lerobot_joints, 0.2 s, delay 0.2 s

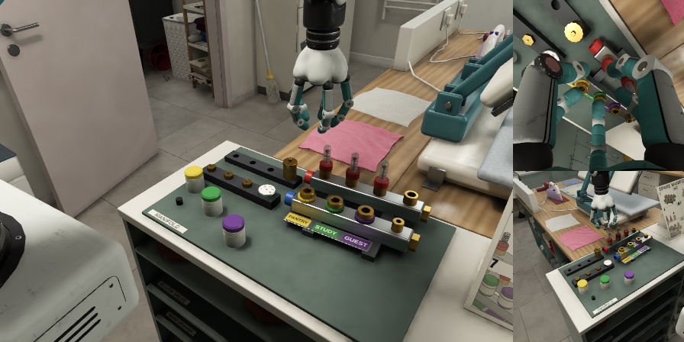R joints 4 46 81 0 53 98, 689 -43 187, 0 0 -100, -21 -98 0, 43, tips 0 -30 147, 28 -9 146, 17 24 147, -17 24 146, -28 -9 146. Torso joints 844. Base. Camera 40 -318 538, 69 46 -56, 53 -85 -3
{"j1.pos": 4.1, "j2.pos": 45.6, "j3.pos": 81.0, "j4.pos": 0.1, "j5.pos": 53.2, "j6.pos": 97.8, "grip.pos": 27, "thumb_x.pos": 0.0, "thumb_y.pos": -29.5, "thumb_z.pos": 146.6, "index_x.pos": 28.2, "index_y.pos": -9.3, "index_z.pos": 146.5, "middle_x.pos": 17.4, "middle_y.pos": 23.8, "middle_z.pos": 146.7, "ring_x.pos": -17.3, "ring_y.pos": 23.9, "ring_z.pos": 146.3, "little_x.pos": -28.0, "little_y.pos": -9.2, "little_z.pos": 146.1, "t1.pos": 844.0, "forward.pos": 0.0, "left.pos": 0.0, "turn_left.pos": 0.0}

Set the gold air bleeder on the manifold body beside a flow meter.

{"j1.pos": 2.4, "j2.pos": 47.3, "j3.pos": 81.2, "j4.pos": -0.1, "j5.pos": 51.4, "j6.pos": 60.3, "grip.pos": 28, "thumb_x.pos": 0.0, "thumb_y.pos": -29.8, "thumb_z.pos": 146.6, "index_x.pos": 28.8, "index_y.pos": -9.5, "index_z.pos": 146.5, "middle_x.pos": 17.5, "middle_y.pos": 23.5, "middle_z.pos": 146.8, "ring_x.pos": -16.9, "ring_y.pos": 23.6, "ring_z.pos": 146.4, "little_x.pos": -28.5, "little_y.pos": -9.5, "little_z.pos": 146.1, "t1.pos": 844.1, "forward.pos": -0.1, "left.pos": 0.0, "turn_left.pos": 0.0}
